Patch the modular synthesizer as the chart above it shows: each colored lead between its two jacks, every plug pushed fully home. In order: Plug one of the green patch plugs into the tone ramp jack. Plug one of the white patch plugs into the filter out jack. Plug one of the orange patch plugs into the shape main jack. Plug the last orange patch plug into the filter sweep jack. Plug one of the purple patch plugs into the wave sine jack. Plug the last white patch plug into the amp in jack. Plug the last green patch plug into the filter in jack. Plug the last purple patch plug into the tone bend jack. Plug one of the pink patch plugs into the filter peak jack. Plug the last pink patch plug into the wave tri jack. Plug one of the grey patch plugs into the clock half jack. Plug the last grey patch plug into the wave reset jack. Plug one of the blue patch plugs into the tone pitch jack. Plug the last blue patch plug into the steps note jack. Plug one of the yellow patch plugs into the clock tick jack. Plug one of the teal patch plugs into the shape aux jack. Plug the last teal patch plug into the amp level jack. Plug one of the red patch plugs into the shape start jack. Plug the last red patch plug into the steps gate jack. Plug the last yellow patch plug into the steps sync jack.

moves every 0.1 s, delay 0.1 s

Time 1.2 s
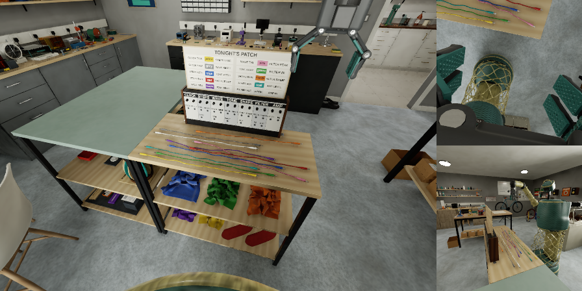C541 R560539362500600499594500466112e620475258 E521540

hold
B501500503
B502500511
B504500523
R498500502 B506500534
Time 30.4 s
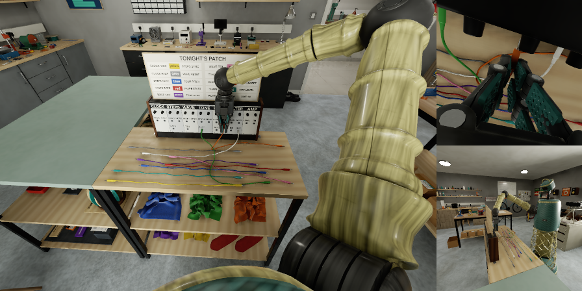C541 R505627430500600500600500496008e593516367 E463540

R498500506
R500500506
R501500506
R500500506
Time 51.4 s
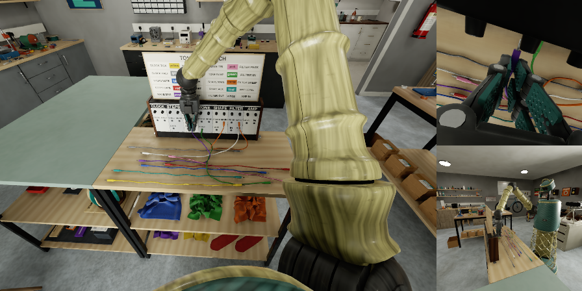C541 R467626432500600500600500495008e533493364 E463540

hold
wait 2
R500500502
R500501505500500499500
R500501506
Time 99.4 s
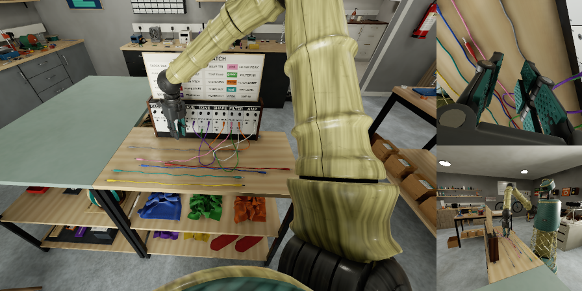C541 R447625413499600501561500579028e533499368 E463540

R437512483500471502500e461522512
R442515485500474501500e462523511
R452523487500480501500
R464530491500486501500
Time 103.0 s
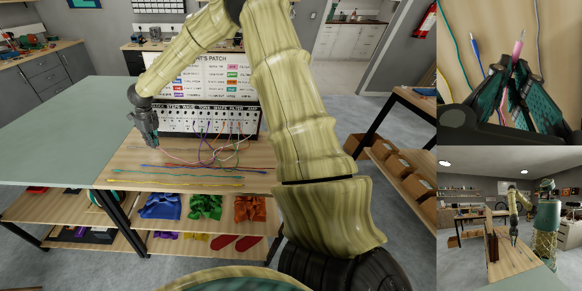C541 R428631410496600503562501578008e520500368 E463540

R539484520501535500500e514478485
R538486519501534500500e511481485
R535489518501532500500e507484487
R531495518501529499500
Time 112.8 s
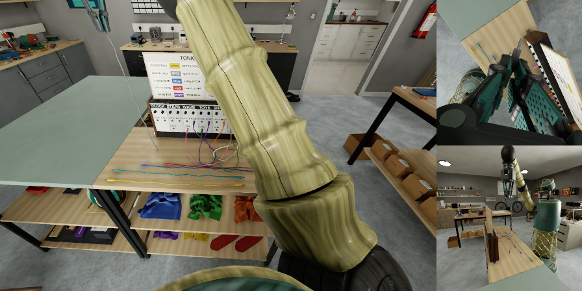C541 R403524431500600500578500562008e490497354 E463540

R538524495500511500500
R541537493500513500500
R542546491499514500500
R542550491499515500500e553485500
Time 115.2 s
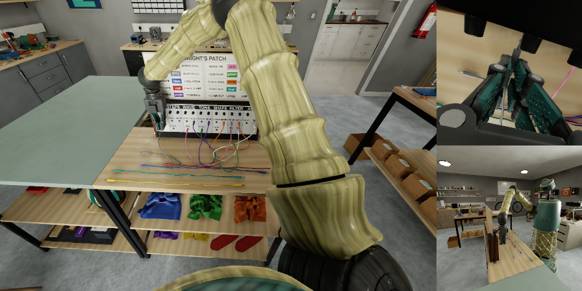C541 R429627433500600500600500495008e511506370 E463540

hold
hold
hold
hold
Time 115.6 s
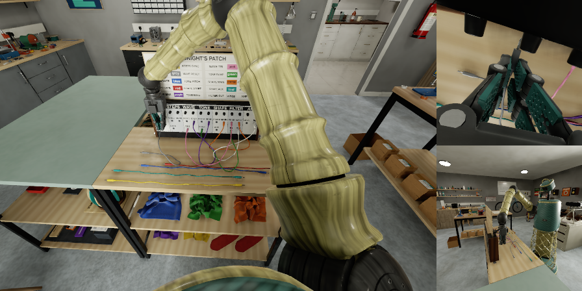C541 R429627433500600500600500495008e511506370 E463540

hold
hold
hold
R500500502503500500500
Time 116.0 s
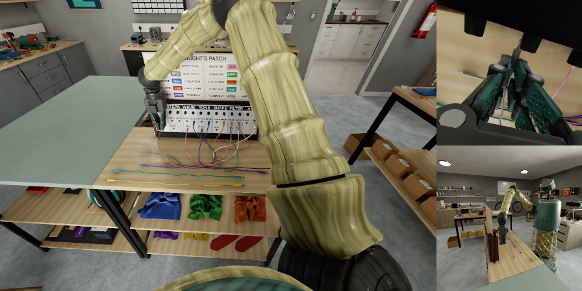C541 R429627434500600500600500495008e511506370 E463540

R500501504505500500500
R499501505504500500500
R499500505
R500500506
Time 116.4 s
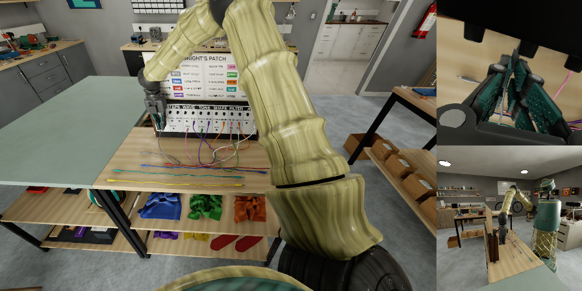C541 R429627436500600505600500495008e509506369 E463540

R501500506
R500499505
R500499503
hold
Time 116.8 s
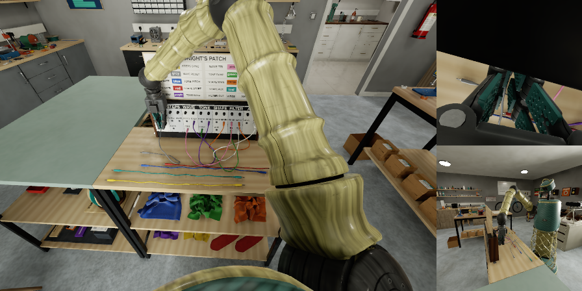C541 R429627437500600504600500495008e509507370 E463540

hold
R500499505
R500500508
R501500509
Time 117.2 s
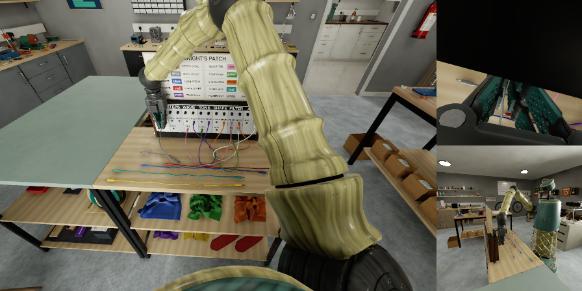C541 R429627438500600504600500495008e509507370 E463540

R501500510
hold
hold
hold
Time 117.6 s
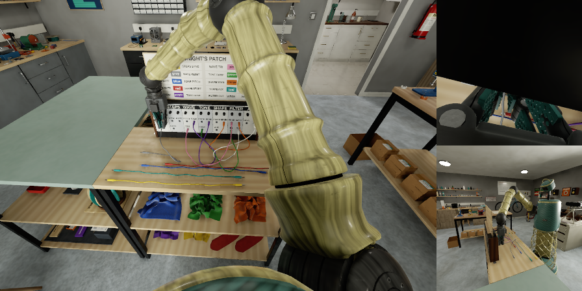C541 R429627439500600503600500495008e509508371 E463540

R500500504502500500510
R500500499502500500506
R499500491500500500500
R498499482498500500500
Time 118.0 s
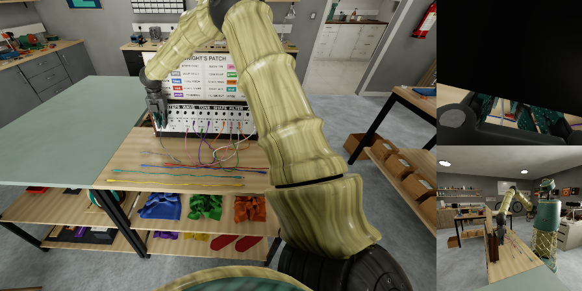C541 R429628437500600503600500495014e509507369 E463540

R499498486
hold
hold
hold
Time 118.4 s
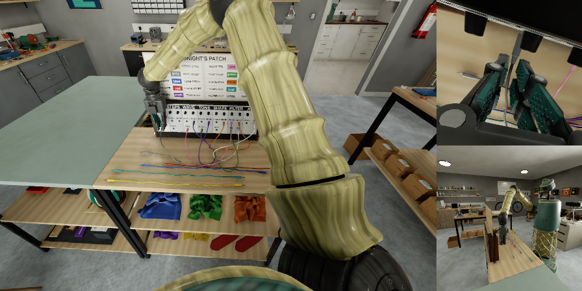C541 R429627434500600502600500495014e509505369 E463540

R500500499499500500486
hold
hold
R499500500
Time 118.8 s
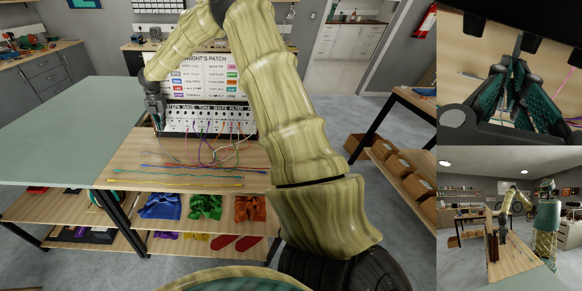C541 R429627434500600501600500495005e509506369 E463540

R499500501
R500500505
R500500509
R501501514
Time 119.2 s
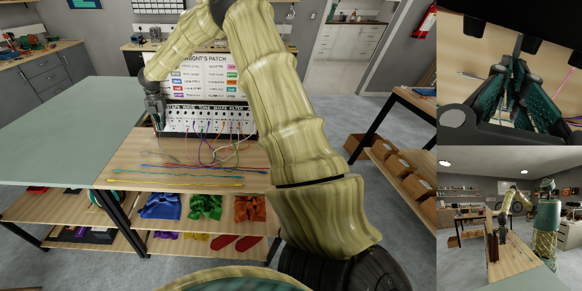C541 R429627435500600500600500495005e509507370 E463540

R501501517
R501501515e502505504
Re502503503
R501502515
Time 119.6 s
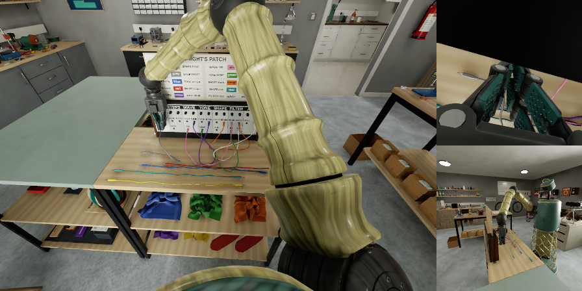C541 R429627436501600499600499495005e510509372 E463540

hold
hold
R501502516
R502502518
hold
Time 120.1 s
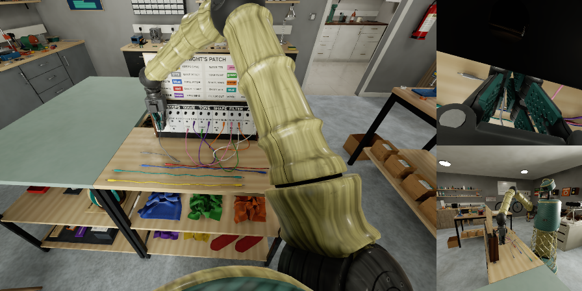C541 R429628437501600498600499495006e510510373 E463540

hold
R502501518
R502502519
hold
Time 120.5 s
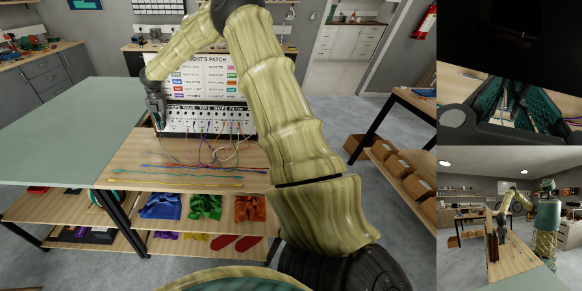C541 R429628437501600498600499495006e510510373 E463540

hold
R501501509
R501500500
R501500499
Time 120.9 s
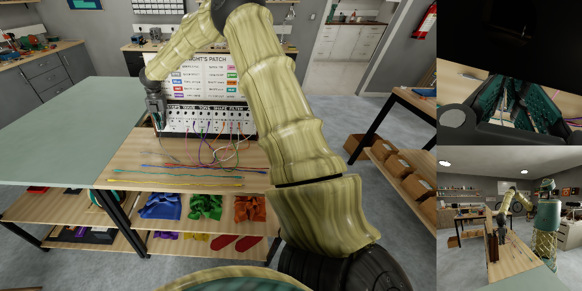C541 R429628435500600500600500495006e510508370 E463540

R501499499502500500500
hold
R500499499
R499499499500500500522
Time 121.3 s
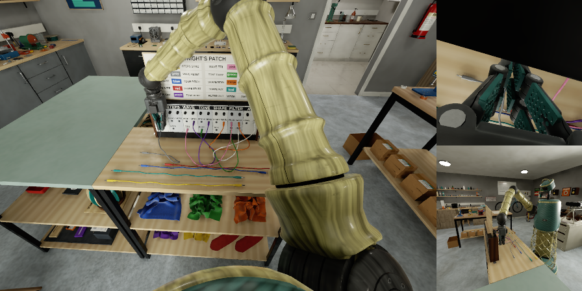C541 R429628435500600502600500495006e510507370 E463540

hold
R500499500
hold
R501500500
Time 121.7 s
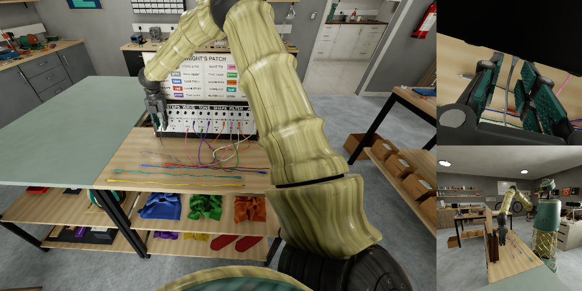C541 R429628435500600502600500496028e510507370 E463540

R499492496
R498479491
R494473485500497500500
R490477481500491500500e505489492
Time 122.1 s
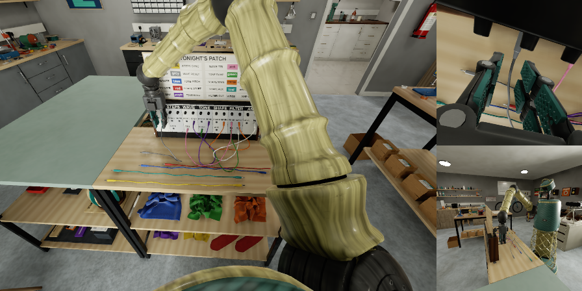C541 R428621432500600502600501497028e511502367 E463540

R485487480500481499500e504496498
R482496480500472499500
R481503480499466500500
R481508480499464500500
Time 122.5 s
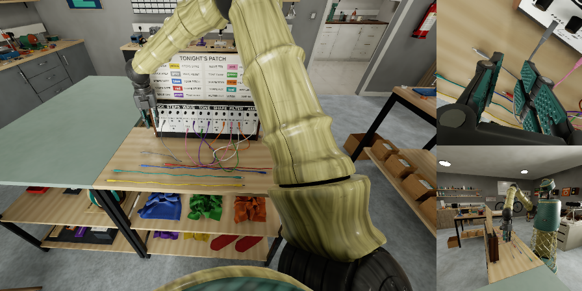C541 R421618423500600501594500535028e512502367 E463540

R484514483499464500500e501516511
R486520486500464500500e501519513
R489524489500464500500e501522515
R492525491500464500500e501523515
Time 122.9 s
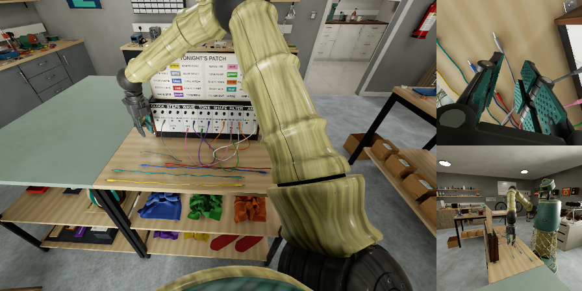C541 R415625417499600501562500578028e512510372 E463540

R495528494500464499500e501524515
R497530497500464499500
R499532499500471500500
R500532499500482500500
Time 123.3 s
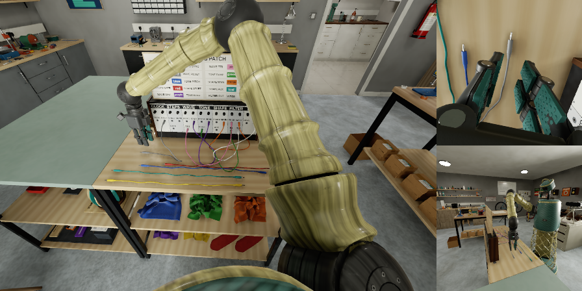C541 R414638415500600500517500599028e511520378 E463540

R500524499500492500500
R499511500500497500500
R500503500
hold
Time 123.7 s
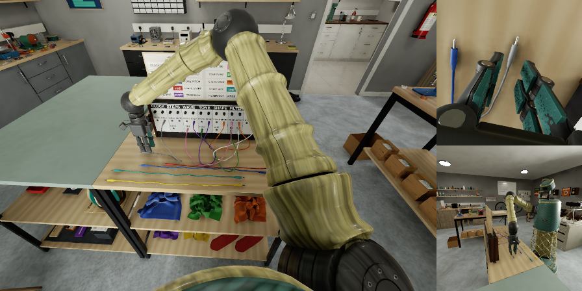C541 R414645415500600500509500600028e510524380 E463540

hold
hold
R500507500500500500494
R500515500e499511505
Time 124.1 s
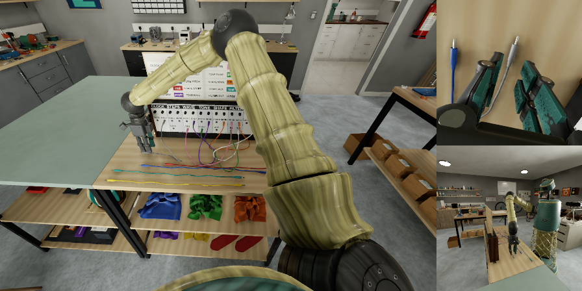C541 R414646416500600500509500600028e510524380 E463540

R500519500e498512505
R500516500
R499510499
R499505499
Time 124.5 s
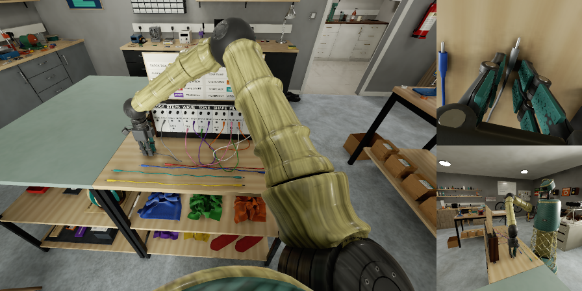C541 R414653415500600500509500600022e508528381 E463540

hold
hold
R500503500500499500478
hold
hold
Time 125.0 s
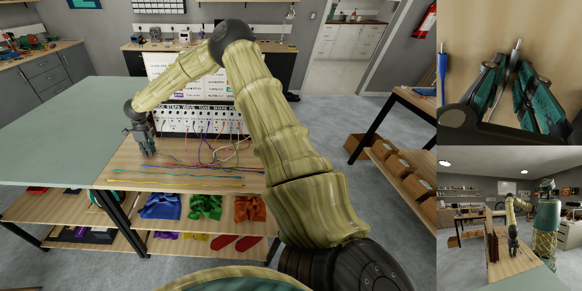C541 R413653415500600500508500600017e508529382 E463540

hold
hold
hold
R501492500500502500500
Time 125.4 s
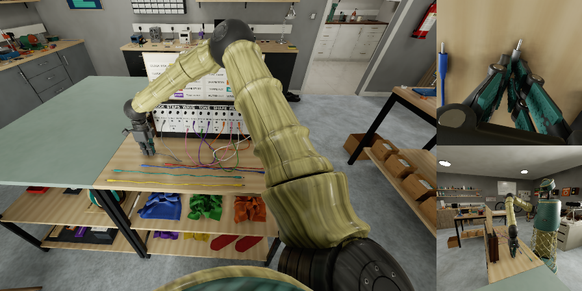C541 R413653415500600500508500600008e508529382 E463540

R502474500500504500500
R502456500500511500500e511474490
R503448499500522500500e510469487
R506451499500528500500e509467485
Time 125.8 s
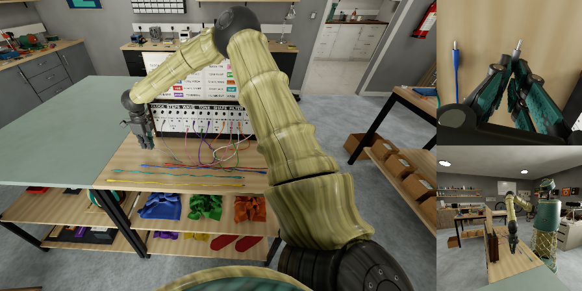C541 R415637415500600500526500597008e512519378 E463540

R510457501500530500500e509469484
R516464503499529500500
R522470505499528500500
R528477507499529500500
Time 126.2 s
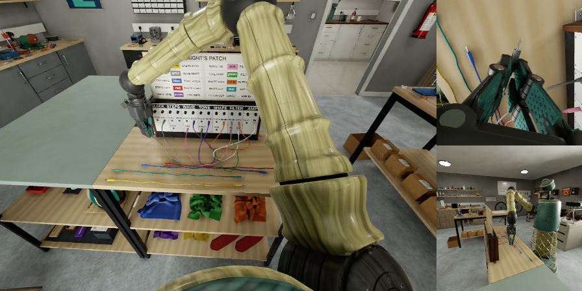C541 R421621417499600500564500577008e518506371 E463540

R534484509500530499500e520480490
R540489511500532499500
R544493512500534500500
R545497513500534500500
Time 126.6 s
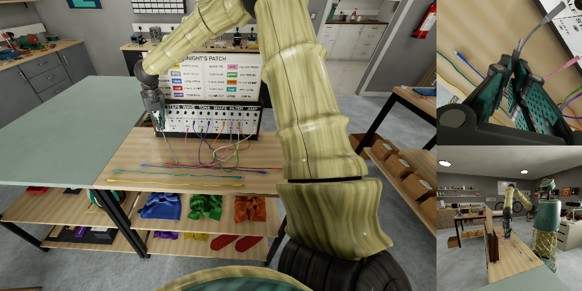C541 R438616422499600500592500538008e527498367 E463540

R544500513500532500500
R538506514499526499500e514495497
R530513515499518499500e510503503
R521520515500511499500e504508507
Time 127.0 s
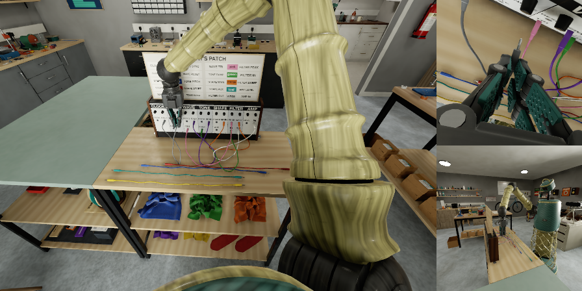C541 R454619428500600499600500500008e534495365 E463540

R512524513
R505520509
R501511504500500500500
hold
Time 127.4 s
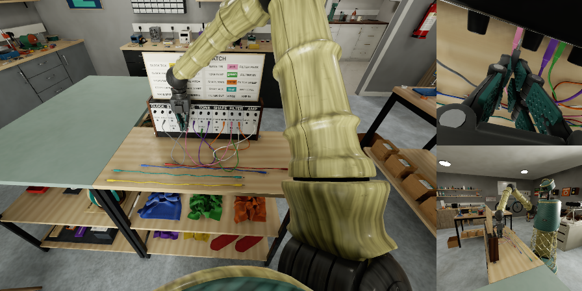C541 R458627432500600500600500496008e533499368 E463540

hold
hold
hold
R500500503
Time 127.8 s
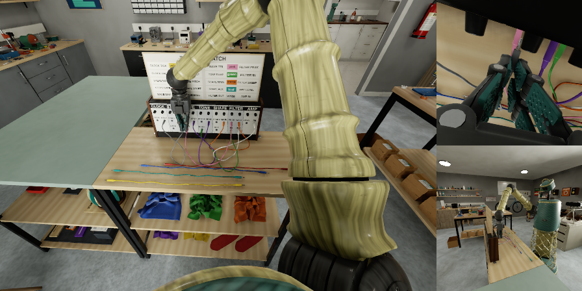C541 R458627432500600500600500496008e533499369 E463540

R500499506
R500499506
R500499506
R500500506501500500500
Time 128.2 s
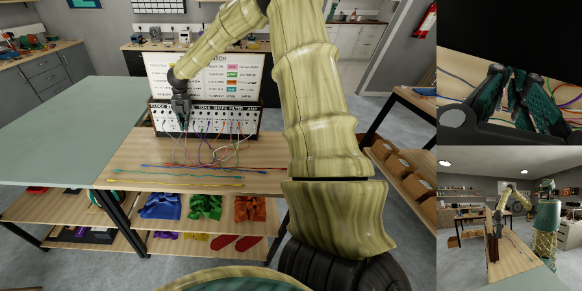C541 R458627435500600499600500496008e533500370 E463540

R500500506
R500500506
hold
hold
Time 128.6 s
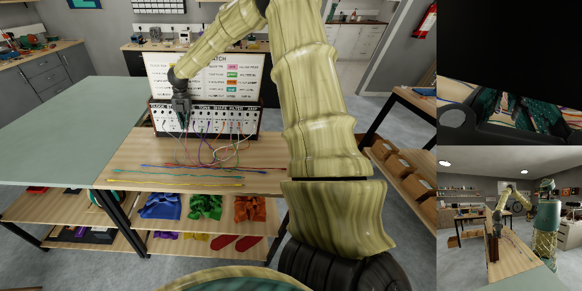C541 R458627436500600500600500496008e532501370 E463540

hold
R500500504
R500500507
R500500508
R500501509
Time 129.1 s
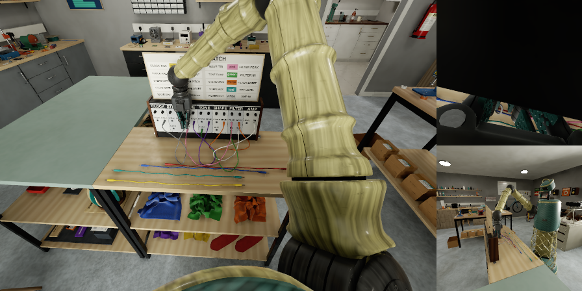C541 R458626438500600499600500495008e532502371 E463540

hold
R500501505501500500500
R500501504
hold
hold
R500501505
R500501506
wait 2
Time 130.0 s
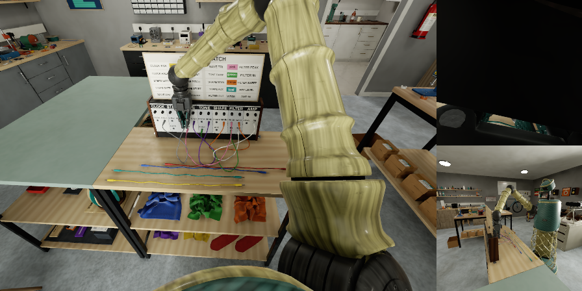C541 R458626439500600499600500495008e532503372 E463540

R500501504501500500520
R500499500
R498487494
R494475485501499500500e505483488
